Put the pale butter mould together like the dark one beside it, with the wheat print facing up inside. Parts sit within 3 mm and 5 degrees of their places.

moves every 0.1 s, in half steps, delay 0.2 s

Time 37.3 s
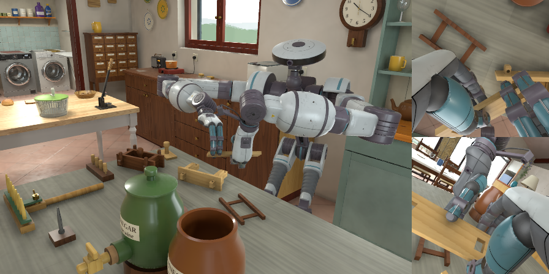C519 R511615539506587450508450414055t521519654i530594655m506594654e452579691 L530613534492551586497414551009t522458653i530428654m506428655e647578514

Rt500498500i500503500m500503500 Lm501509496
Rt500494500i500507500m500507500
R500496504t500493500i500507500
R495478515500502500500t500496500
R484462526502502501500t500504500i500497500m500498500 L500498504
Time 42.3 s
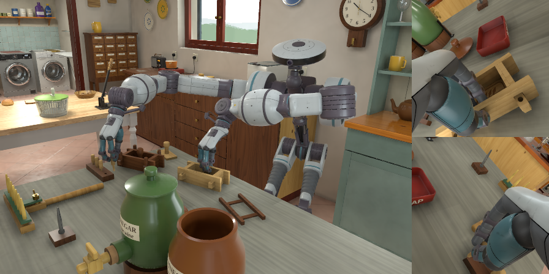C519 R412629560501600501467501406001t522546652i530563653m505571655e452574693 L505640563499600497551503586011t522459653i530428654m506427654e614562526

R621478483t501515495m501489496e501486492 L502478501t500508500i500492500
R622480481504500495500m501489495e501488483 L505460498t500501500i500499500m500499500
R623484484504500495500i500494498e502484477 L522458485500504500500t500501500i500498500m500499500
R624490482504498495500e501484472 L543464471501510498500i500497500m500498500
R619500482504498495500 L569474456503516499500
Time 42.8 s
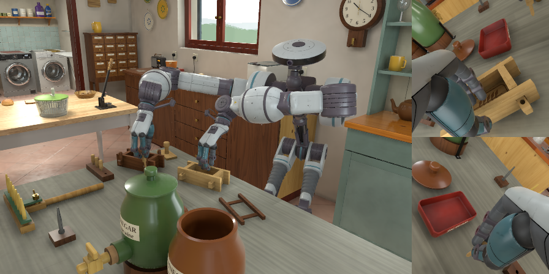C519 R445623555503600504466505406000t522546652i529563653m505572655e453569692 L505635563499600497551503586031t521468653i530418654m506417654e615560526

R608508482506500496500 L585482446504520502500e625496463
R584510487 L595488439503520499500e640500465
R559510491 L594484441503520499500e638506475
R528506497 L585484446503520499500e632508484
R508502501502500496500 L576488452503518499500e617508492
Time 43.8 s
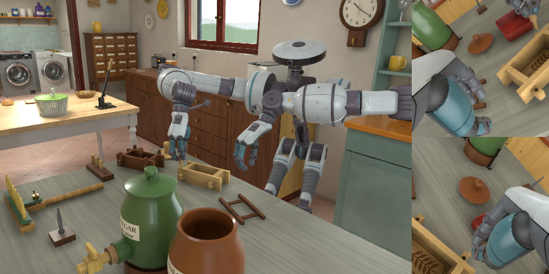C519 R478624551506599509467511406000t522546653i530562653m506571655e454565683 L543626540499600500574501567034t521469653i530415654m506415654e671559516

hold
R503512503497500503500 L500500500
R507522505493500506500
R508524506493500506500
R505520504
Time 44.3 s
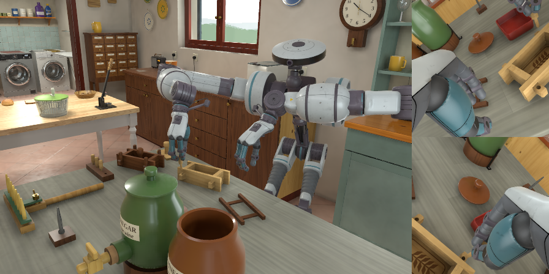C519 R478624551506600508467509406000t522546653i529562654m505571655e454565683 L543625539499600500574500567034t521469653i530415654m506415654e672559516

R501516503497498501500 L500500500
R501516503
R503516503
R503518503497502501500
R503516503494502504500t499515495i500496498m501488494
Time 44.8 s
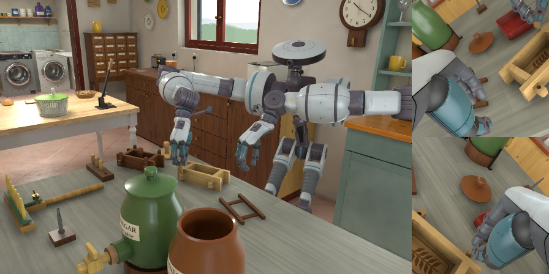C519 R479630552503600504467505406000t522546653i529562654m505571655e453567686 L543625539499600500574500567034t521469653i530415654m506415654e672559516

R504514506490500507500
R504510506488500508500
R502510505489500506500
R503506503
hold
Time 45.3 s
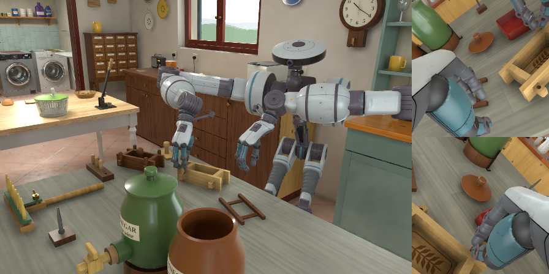C519 R480634553499600498466498406000t522546653i530562653m505571655e453569689 L543625539499600500574500567034t521469653i530415654m506415654e672559516

hold
R500498500t499511497i500497499m501491496
Rt500504499i500499500m500497499
Rt500499500i500501500m500501500
hold
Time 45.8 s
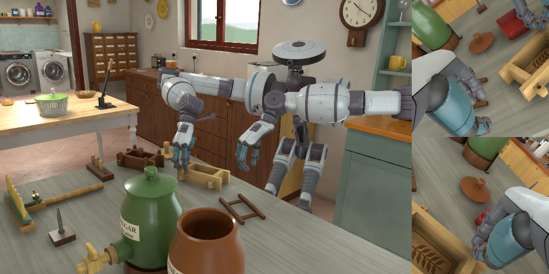C519 R480634553497600495467495406000t522546653i530562653m505571655e453570690 L543625539499600500574500567034t521469653i530415654m506415654e672559516

Rt500499500i500501500
Ri500502500m500500499
Rt500497499i500504500m500502499
R497494501t500493500i500512501m500506499
R493474501t500488500i500518501m501510499
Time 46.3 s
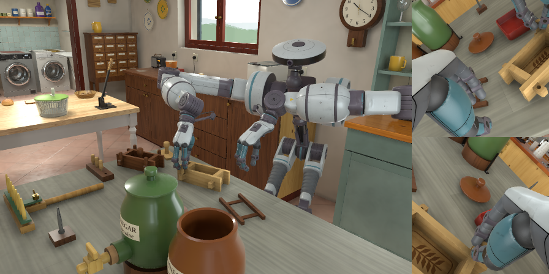C519 R480634554497600495467495406004t522544653i530563653m505574655e453570690 L543625539499600500574500567034t521469653i530415654m506415654e672559516

R479456502t500491501m501507500e501492512
R444456504t500496500e501498522
R405468507e502502525
R382478509e502506531
R374484514503500499500m500499500e501512529
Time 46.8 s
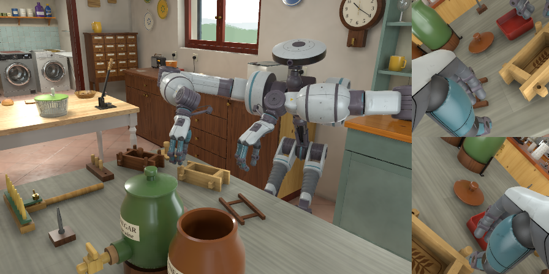C519 R474627554497600495467495406029t522533653i530582654m506583654e453569693 L544625539499600500574500567034t521469653i530415654m506415654e672559516

R373490521
R374496523
R372500527
R372506529502500501500
R373514530503500499500e497514497
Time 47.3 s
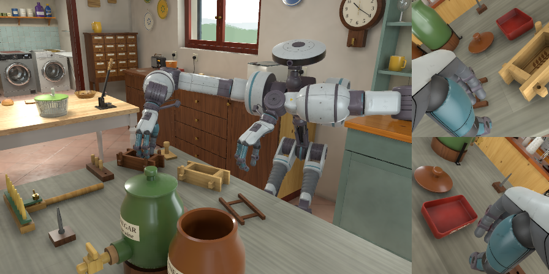C519 R441623558498600497467496406028t522534653i530582654m506582654e453571700 L543625539499600500574500567034t521469653i530415654m506415654e672559516

R377520527e497516492
R381526527502502501500e496514485
R391524524502502501500
R413522519502500501500
R440518513502500501500
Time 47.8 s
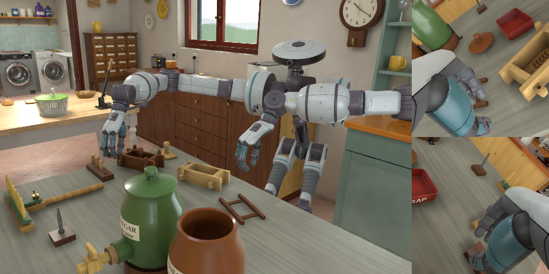C519 R407627566500600498467498406028t522534653i530582654m506582654e453574699 L543625539499600500574500567034t521469653i530415654m506415654e672559516

R470508504
hold
hold
hold
R499514502
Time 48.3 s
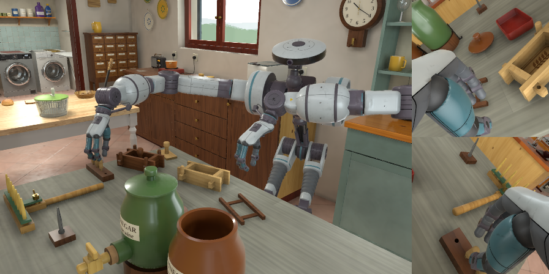C519 R393631569500600500467500406028t522534653i530582654m506582654e452575694 L543625539499600500574500567034t521469653i530415654m506415654e672559516

R499528502m500498500
R500534500t500504500i500497500m500495500
R500526500
R500514500i500497501m500495500
Rt500503500i500497500m500495500
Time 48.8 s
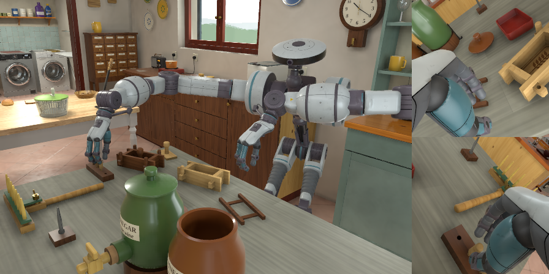C519 R393635569500600500467500406026t522534653i530582654m506580655e452576695 L543625539499600500574500567034t521469653i530415654m506415654e672559516

Rt499503500i500496500m500495500
Ri500495500m500495500
Rt500503500i500496500m500495500
Rt500503500i500495500m500495500
Rt500503501i500495500m500495500
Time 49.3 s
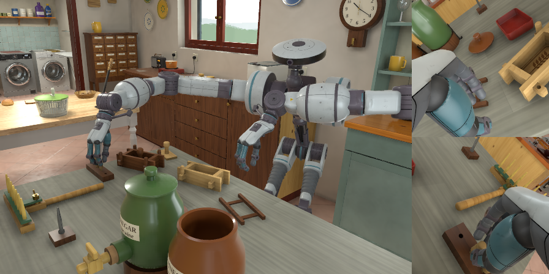C519 R393637569500600500467499406014t521540653i530576655m506572655e452576695 L543625539499600500574500567034t521469653i530415654m506415654e672559516

Rt500499500i500495500m500500499
R500498500i500495500
R500480500i500494500
R505462498t500507499i500498499m500497500
R531462490t501512498i500498498m500496499
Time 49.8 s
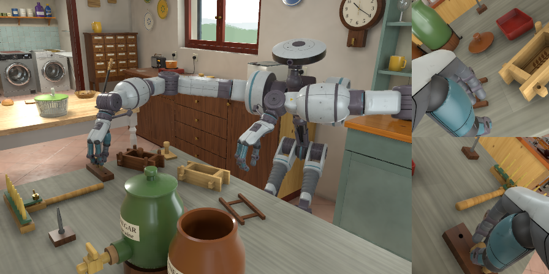C519 R393637569500600500467500406009t521540653i530569655m506569654e452576695 L543625539499600500574500567034t521469653i530415654m506415654e672559516

R559476480501500498500t501511498e501494507
R587486471503500499500i499497498m500496498e501496507
R605488465503500499500t500508498i499495499m500494498
R615484463503500499500t500509497i499494498
R617484462503500497500t500511497
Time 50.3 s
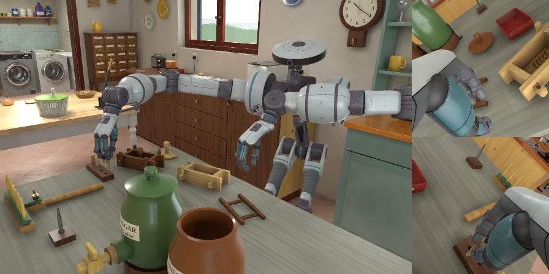C519 R405630566500600500466500406005t522544653i530568654m506569655e453574696 L543625539499600500574500567034t521469653i530415654m506415654e672559516

R618484460503500497500m501494497e501486483
R617484462503500497500e501486478
R616486464504500495500e501482468
R617482462e502480461
R617486462503498497500
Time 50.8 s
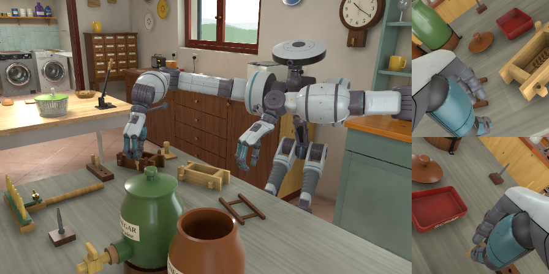C519 R436626555501600503466503406004t522543653i529567654m506568655e453570693 L543626539499600500574500567034t521469653i530415654m506415654e672559516

R618486460503498497500
R617490462503500497500
R619494463503500497500e508476442
R619498463e508484436
R617502462502500496500e512480433
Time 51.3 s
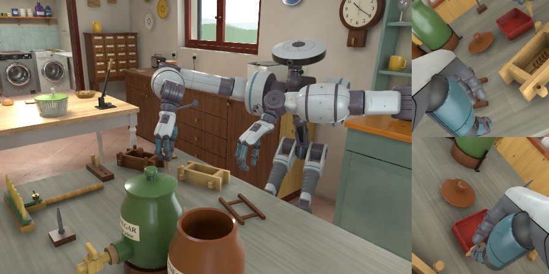C519 R468622545503600506467507406004t522544653i529567654m506568655e454562680 L543625539499600500574500567034t521469653i530415654m506415654e672559516

R612506464502500496500e515478430
R603508469t499510496i500495498e517484431
R581508474503498499500e514490443
R556508483
R527504492
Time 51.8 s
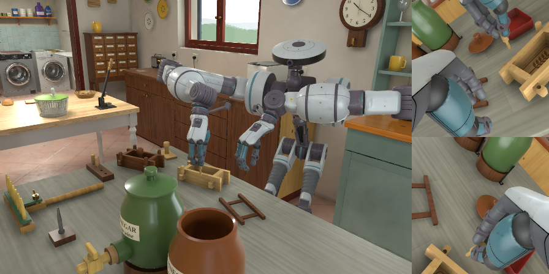C519 R499622536505600508467509406004t522544653i529567654m506568655e458557662 L543625539499600500574500567034t521469653i530415654m506415654e672559516

hold
Ri500496499m500493497
R498500499
hold
hold
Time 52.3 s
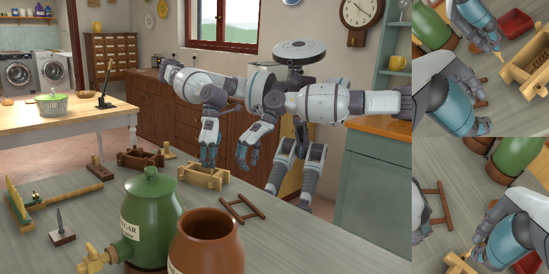C519 R507623534505599509467510406004t522543653i530567654m506568655e460556656 L543625539499600500574500567034t521469653i530415654m506415654e672559516

L511500494500510500500
L523500488500522500500
L536498479500534500500
L544498474500542500500
Rt498510497m501493496 L548500471500548500500
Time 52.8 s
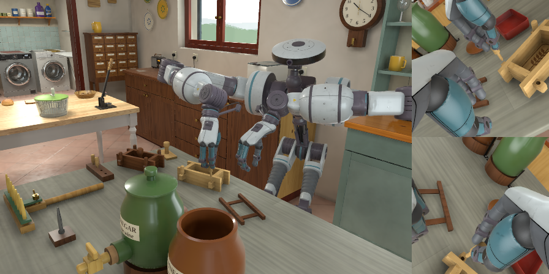C519 R507624533505599509467510406004t522543652i530567654m505568655e460556656 L545625538499600500579500561034t521469653i530415654m506415654e677560517

L548500471500550500500e579518515
L545500472502546501500
L542498475503542499500
L532498481501534498500
L522500485500524500500
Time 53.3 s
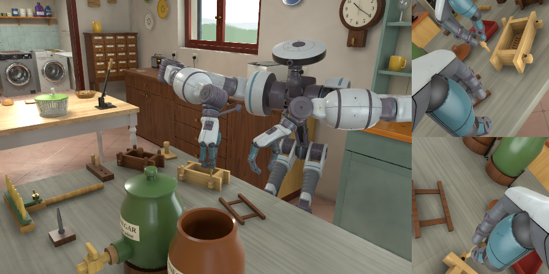C519 R507624533505599509467510406004t522543653i530567654m505568654e460556656 L558625531499600500597501522034t521469653i530415654m506415654e697566520

L510502493
L503500497
L500500500501500498500
hold
L500500500
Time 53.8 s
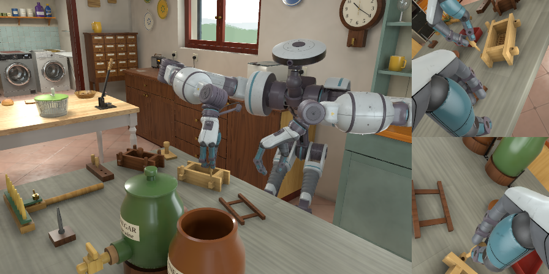C519 R507623533505599509467510406004t522543653i530567654m505568654e460556656 L563625528499600500600501504034t521469653i530415654m506415654e703569521

R502502501
R504512502498502504500
R505522502496500509500
R507522503497500507500
R505518504498500505500
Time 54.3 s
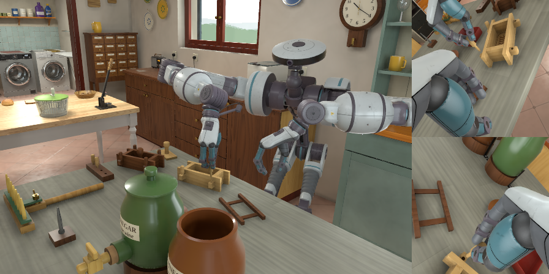C519 R507624533504600508467509406004t522543653i530567654m505568654e460556656 L563625528500600500600500504034t521469653i530415654m506415654e702569521

R503518503
R501516503
R502516501m501492496
R501518503497500501500
R503516503494500504500t498509498
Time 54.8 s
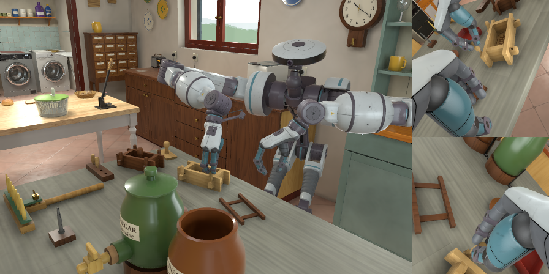C519 R508630534500600506467506406004t522543653i530567654m505568654e459557655 L563625528500600500600500504034t521469653i530415654m506415654e702569521

R504512506489500506500
R504510506489500506500
R504510506491500505500
R503506503494500504500
hold
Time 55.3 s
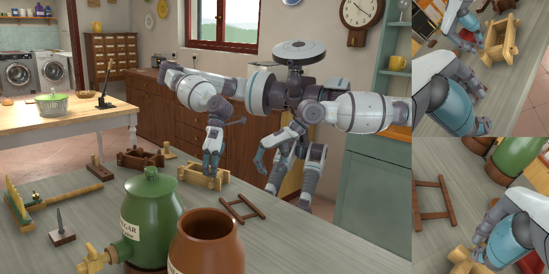C519 R509633535496600500466499406004t521543653i530566654m505568654e459559657 L563625528500600500600500504034t521469653i530415654m506415654e702569521

hold
R500498500t498507498i500498499m501494497
Rt499503499i500499499m500498499
Rt500499500i500501500m500501500
hold
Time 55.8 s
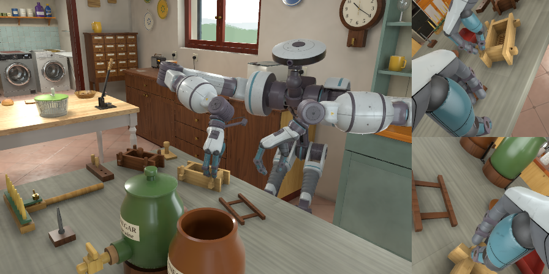C519 R509634535495600497466495406004t521543653i530567654m505568654e458560658 L563625528500600500600500504034t521469653i530415654m506415654e702569521

Rt500499500i500501500m500501500
Rt500499500i500501500
Rt500497500i500504500m500503500
R500496500t500493499i500510500m500509499
R493476501t500491500i500513501m501512500
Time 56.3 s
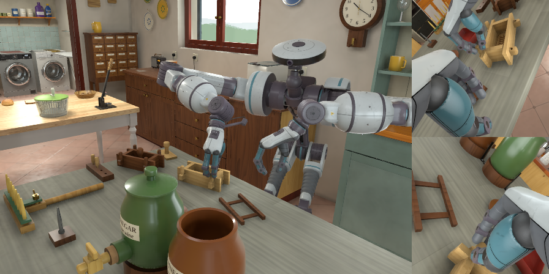C519 R509634535495600497466495406008t521541653i530568654m505570655e458560658 L563625528500600500600500504034t521469653i530415654m506415654e702569521

R478458506t500494500e496492524
R444462513t500498500
R408482521t500501500m500501500
R384492525e485516574
R376494529e485522579
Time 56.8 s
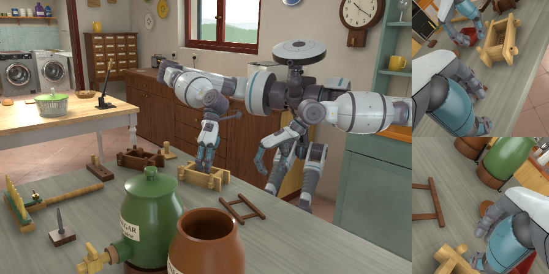C519 R501627537494600497467495406029t521533653i530582655m506582655e457558663 L563625528500600500600500504034t521469653i530415654m506415654e702569521

R374494532e489522576
R377492536500500500500e492524568
R378492538e494524563
R378494538501500498500
R378494540
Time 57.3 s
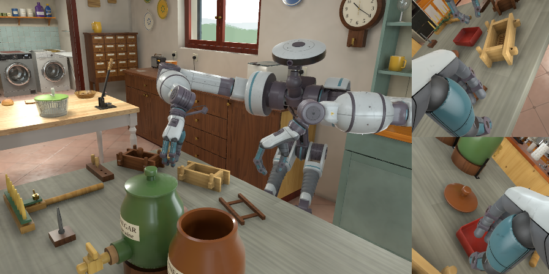C519 R467625546495600497467496406028t521534653i530582655m506582655e454564683 L563625528500600500600500504034t521469653i530415654m506415654e702569521

R379496543
R380498544e499522541
R380500544
R380506545501502498500
R381506546
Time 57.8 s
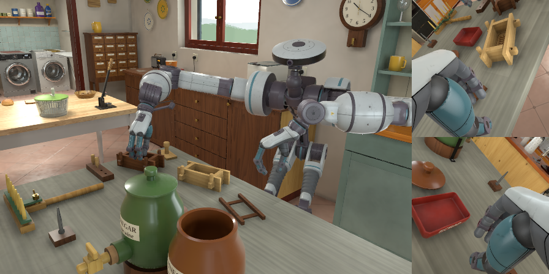C519 R434624557496600497467496406028t521534653i530582655m506582655e453568697 L563625528500600500600500504034t521469653i530415654m506415654e702569521

R382510549501500498500e499518513
R383514547503500499500
R388520547503500499500
R398520543501500498500
R421520535
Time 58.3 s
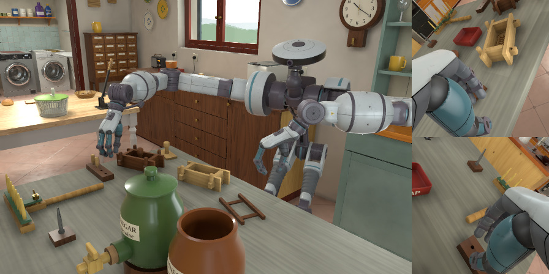C519 R402627570499600499467498406028t521534653i530582655m506582655e453572701 L563625528500600500600500504034t521469653i530415654m506415654e702569521

R446514524502502501500
R473506512502502501500
R492502503
hold
hold
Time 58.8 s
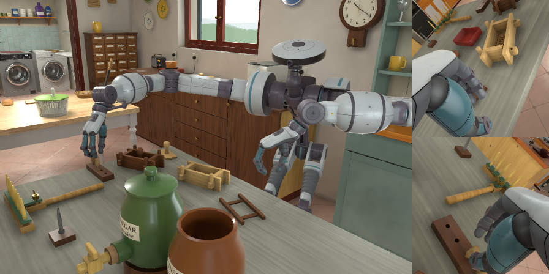C519 R387631577500600499466500406028t521534653i530582655m506582655e453574698 L563625528500600500600500504034t521469653i530415654m506415654e702569521

R500514500
R498528499t500502500i500498500m500498500
R498532499t500505500i500494500m500495500
R501526498m500495500
R501514498t500504500i500494500m500495500
